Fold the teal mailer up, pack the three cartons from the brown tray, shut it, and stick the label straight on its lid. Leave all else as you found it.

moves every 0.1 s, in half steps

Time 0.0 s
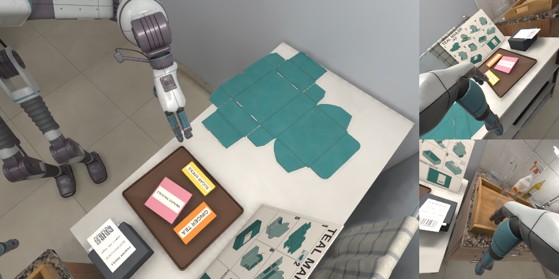C563 R389666247500600500546500411119t521487652i530630654m506630654e270632232 L469672355500600499454500589119t521513652i530370654m506370654e413664473

hold
R500494500e502516507 L500494500
R500478500e507536519 L500480500e499490496
R500462500498500499500e510538530 L501464498498500499500e500480494
R500448500e513528535 L501450498e502470494
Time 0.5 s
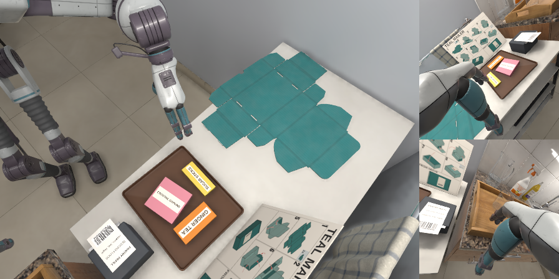C563 R389660247501600499546499411119t521487652i530630654m506630654e271637236 L469666355500600498454501589119t521513652i530370654m506370654e413662472

R502438501498500499500e516520538 L500440500e506462493
R502442501e515506535 L500442500e506460493
R500454500e508492531 L501452498500500500500e501462496
R500458500e504486530 L500458500e499462498
R500454500e505486533 L500456500e499460498
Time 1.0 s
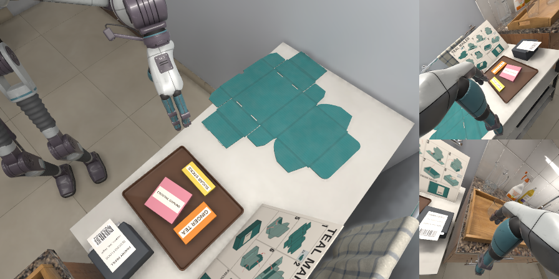C563 R390646247501600499546499411119t521487652i530630654m506630654e274638244 L469652355500600498455502589119t521513652i530370654m506370654e414651471

R500456500e506488537 L500456500e498460499
R499464502e506494543 L500460500e498462499
R499478502e502502551 L499474502e494466500
R501496502502500501500e506518552 L499490502502500501500e493476502
R499508502e506526537 L499502502
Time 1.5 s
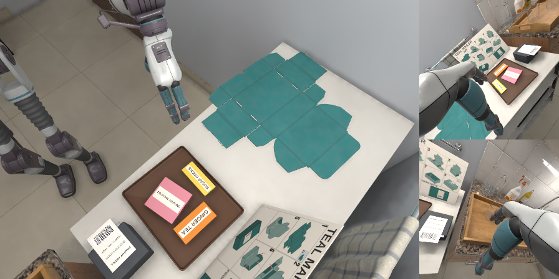C563 R389639247501600500546500411119t521487652i530630654m506630654e276637256 L469645355500600499454501589119t521513652i530370654m506370654e413642470

R499514502e504522516 L499506502502500501500
R501500498e504506501
hold
hold
L506500456498500499500t500497501i500503501m500503500
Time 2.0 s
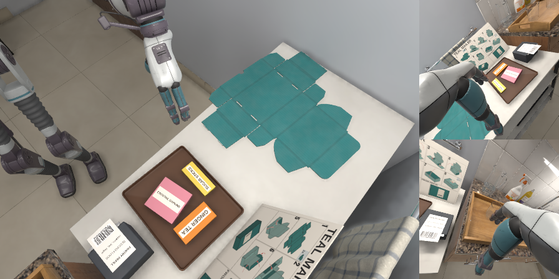C563 R389640247500600500546500411119t521487652i530630654m506630654e276640258 L469646355500600499454500589119t521513652i530371654m506370654e413642470

L517504413496500499500t500494501i500507501m500507500
L523504392497498497500t500491501i500509501m500510500
L523506392495498496500t500490500i500510500m500511500
L520504395493500496500t500490500i500509500m500510500
L517502397493500496500t500489500i500510500m500510500
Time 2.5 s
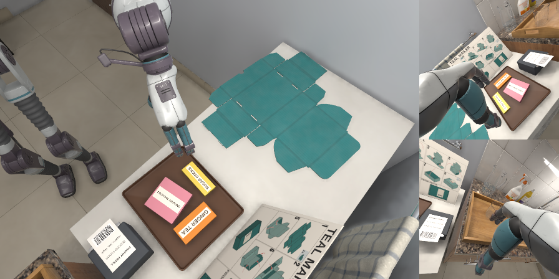C563 R390640247500600500546500411119t521487652i530630654m506630654e276640258 L474647327501600497454503589093t522499653i530386655m506385654e429634457

L519502397493498496500t500494500i500510500m500510500
L519502397493498496500t500495500i500503500m500505500
L519504399t500495500i500503500m500504500e541482431
L517504403493500496500t500492500i500503500e532496426
L519502404t500499500i500500499e518520416
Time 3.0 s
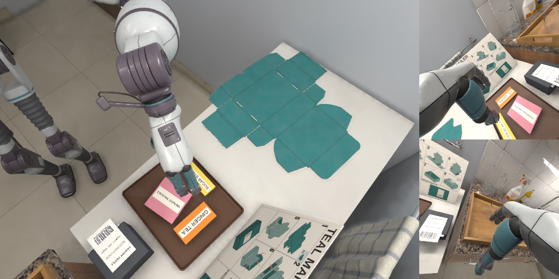C563 R390640247500600500546500411119t521487652i530630654m506630654e276640258 L479648302504600494453507588074t522489653i530394655m506394654e442627439

L516506401492498498500t500497500i500501500m500502500
L520502395493498496500t500501500m500501500
L518506393493498496500i500501500m500499500
L519504391493500496500m500499500
L518502393493500496500
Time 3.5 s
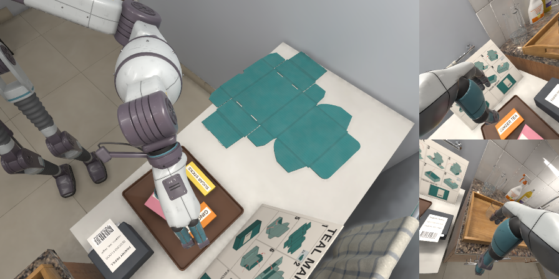C563 R389640247500600500546500411119t521487652i530630654m506630654e276640258 L484650275505599489452512587074t522489653i530395655m506394654e443636411

L512502420
L505500462
hold
hold
hold
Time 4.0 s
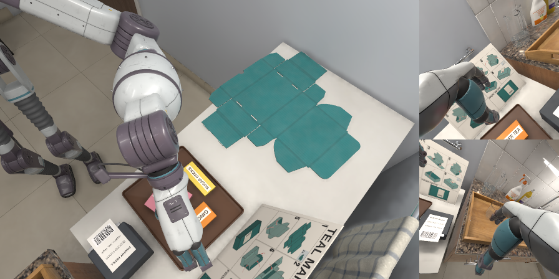C563 R389640248501600500546499411119t521487652i530630654m506630654e276640258 L486650267507599488452514587075t522489653i530395654m506394654e442638401

hold
hold
L501502496
hold
hold
hold
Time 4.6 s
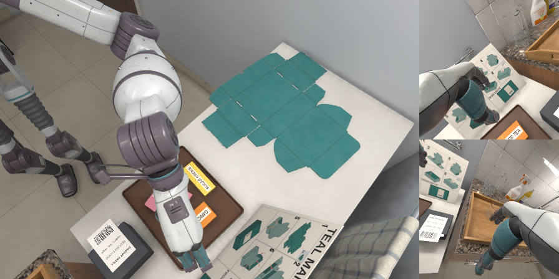C563 R389640247501600500546500411119t521487652i530630654m506630654e276640258 L486650267507599488452514587075t522489653i530395654m506394654e442638400

B500501501
B500504504
B500508509
B501513513
B501518517
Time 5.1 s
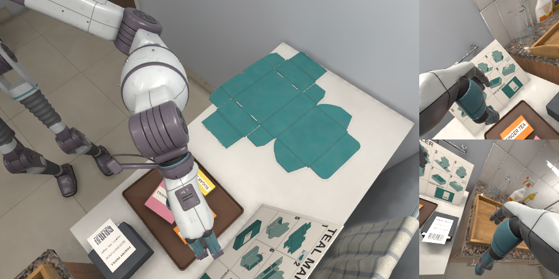C563 R397640252501600500548500412119t521487652i530630654m506630654e281640259 L492650274507599488449514585075t522489653i530395654m506394654e444638405

B501521521
B500524525
B500528528
B501531531
B501533534
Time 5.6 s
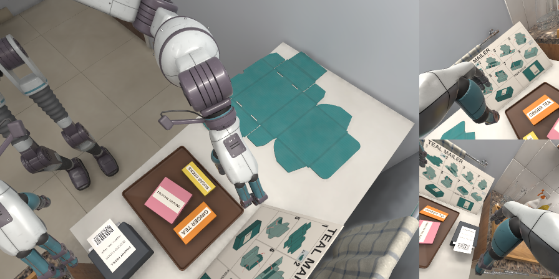C563 R423640270501600500557499418119t521487652i530630654m506630654e306640266 L516650302508599489441514580075t522489653i530395654m506394654e454638426

B500535536
B500537537
B501539539
B501539540
B500539540
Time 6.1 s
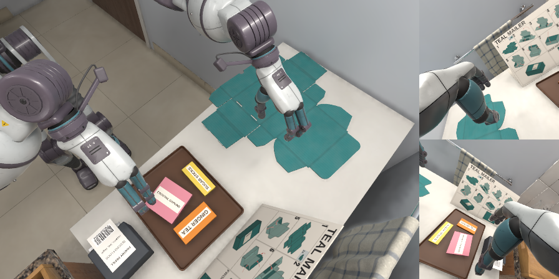C563 R456640300500600500568500427119t521487652i530630654m506630654e340640279 L544650344510599490430514570075t522489653i530395654m506394654e465638458

B500539539
B501539539
B501537538
B500535536
B500533533
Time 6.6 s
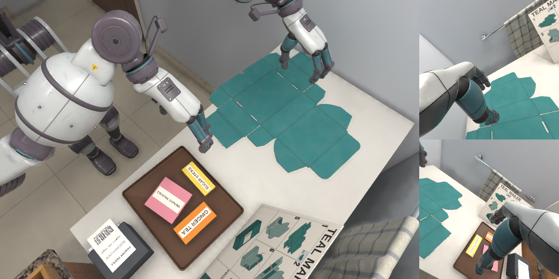C563 R484640334500600500577500437119t521487652i530630654m506630654e373640297 L565650390511599491421514560075t522489653i530395654m506394654e471638492

B501531531
B501528528
B501525525
B500521522
B500517518
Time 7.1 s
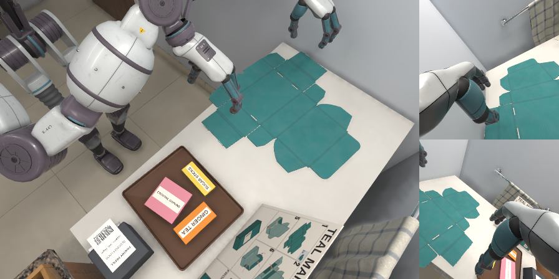C563 R500640359500600500583500444119t521487652i530630654m506630654e394640312 L575650422512599492416514552075t522489653i530395654m506394654e472638516

B500513513
B501509509
hold
hold
hold
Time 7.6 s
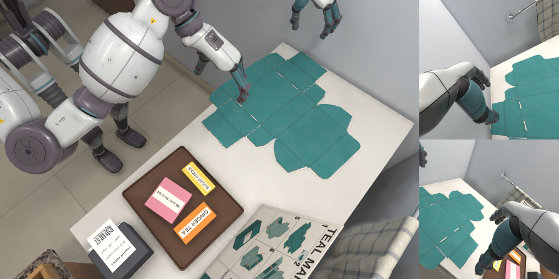C563 R504640364500600500584500446119t521487652i530630654m506630654e400640317 L577650429512599492415514551075t522489653i530395654m506394654e472638523

hold
hold
hold
hold
hold
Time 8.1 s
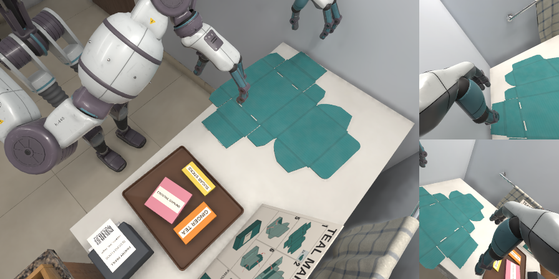C563 R503640364501600500584500446119t521487652i530630654m506630654e400640317 L577650429512599493415514551075t522489653i530395654m506394654e472638523

hold
hold
hold
R525536484499508498500t500502501i500498501m500498500e497484480 L519518493
R549572468495514495500t500505501i500495501m500494500e495488482 L540536484
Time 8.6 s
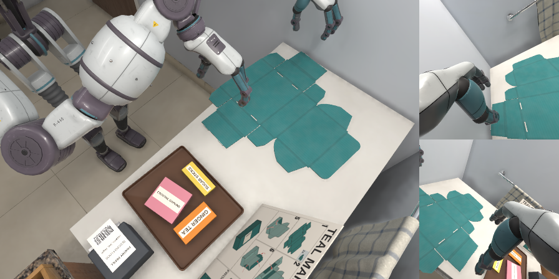C563 R506645362502600499582498443119t521488652i530628654m506629654e400638315 L579652429512599493415514551075t522489653i530395654m506394654e472638522

R560592457495518495500t500508501i500492501m500491500e496506501 L550548477
R562590457495518495500t500509501i500491500m500490500 L550544477
R559586461494518492500t500510500i500490500m500490500 L548542478
R556586464492516491500t500510500i500490500m500490500 L547540482
R557586462494516492500t500511500i500490500m500489500e507518527 L545542480
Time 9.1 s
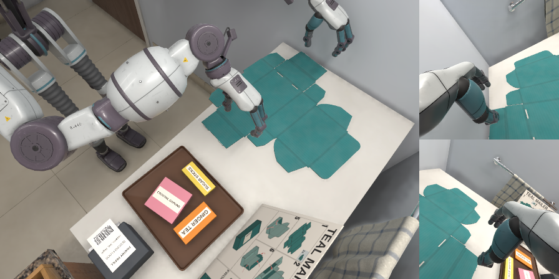C563 R522668351505600493572492431089t522503653i530612655m506613654e400642319 L592664423511599493415513551075t522489653i530395654m506394654e476640510

R557584462494516492500t500503500i500498500m500499500e511512526 L547544480
R549574468494514492500t500515500i500491500m500495500e511512526 L548544478
R536560475496510493500t500501500i500498500m500497500e508512523 L547544480
R521544485497506495500t500501500m500499500e502508515 L547542480
R511532491i500501500m500498500 L545540480
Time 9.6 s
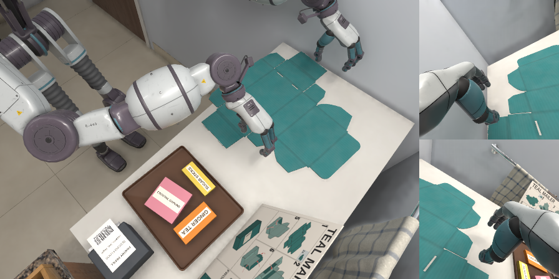C563 R532684345508599490565487425076t522510654i530606655m506608654e403644326 L605676418511599492415513551075t522489653i530395654m506394654e481640497

R506526493 L543542481
R504524495m500498500 L537544481
R504524495 L528548483
R505522495 L520546487
R505520497 L513548489
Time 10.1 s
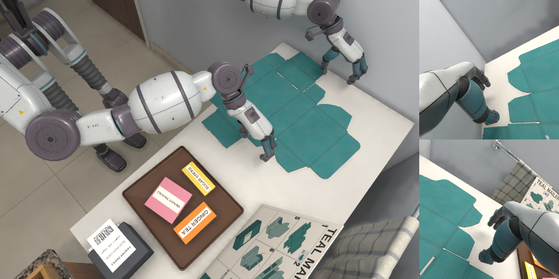C563 R533690343508599490565487425075t522510654i530606655m506606654e403646327 L613688413511599492415514550075t522489653i530395654m506394654e484638484

R503520497 L511542491
R502512499 L504528493
hold
hold
L499500502
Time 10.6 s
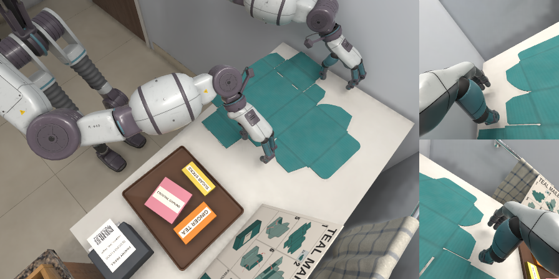C563 R534692343509599490565486425075t522510654i530606655m506606654e403647328 L614692412512599492415514550075t522489653i530395654m506394654e484639480

hold
hold
R500508500 L502506501
R498518499 L503520505
R498522499 L502524507
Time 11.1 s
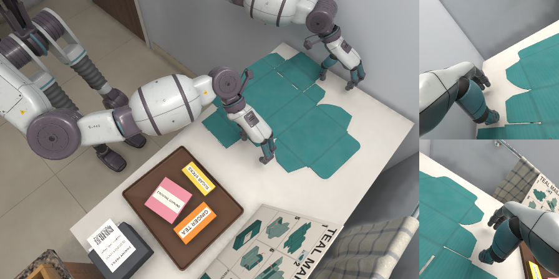C563 R534695343509599490565486425075t522510654i530606655m506606654e402647328 L614695413512599492415514550075t522489653i530395654m506394654e484639480

R500516500 L501518504
R500508500 L502506501
R500506500 L500504500
L500504500
R500504500 L501504498
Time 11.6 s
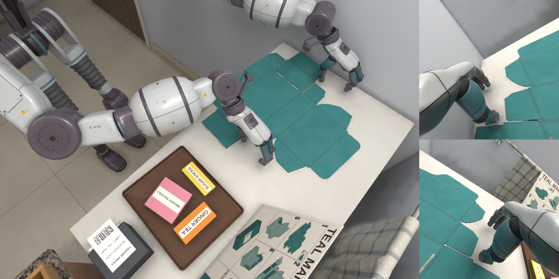C563 R534697343509599490565486425075t522510654i530606655m506606654e402648329 L614697413512599492415514550075t522489653i530395654m506394654e483639479

R500504500 L499504502
R500506500 L494504507
R499504504 L488504513
R493504509 L480504517
R486504513500498500500 L468504524
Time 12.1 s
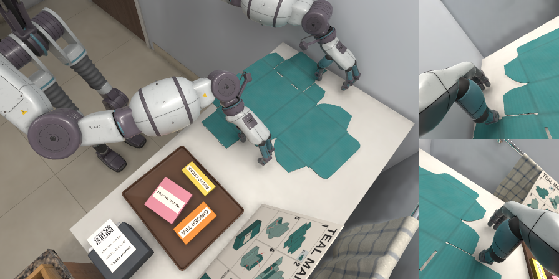C563 R533698344509599490565486425075t522510654i530606655m506606654e401649329 L611697416512599493415514550073t522488653i530395654m506394654e482641483

R477504514 L454506529t499502500
R466504515500494500500 L443508532t499503500
R455506518500490500500 L436510534500500500500
R448506516500490500500 L434512535t500504500
R447508518500490500500 L434512535t500505500
